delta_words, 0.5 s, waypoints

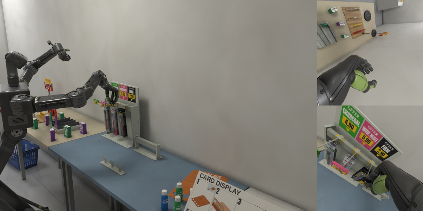R -332 516 2058, 1 100 0, 73 -1 69, 3, tips 15 34 125, 21 51 126, 4 53 124, -12 51 122, -28 50 109. L -750 216 2529, 32 -15 94, 48 -83 -29, 28, tips 15 -25 124, 21 -68 125, 4 -68 125, -13 -69 121, -27 -70 110. Base. Camera 863, 0 26 97, 100 1 0

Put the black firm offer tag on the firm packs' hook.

R down 18 near 1 tipaway 0 close 3t501514496i500496498m500499500r500496499l500500500 L right 0 close 1t500500500i500499500m500500500l500500500 B500500500
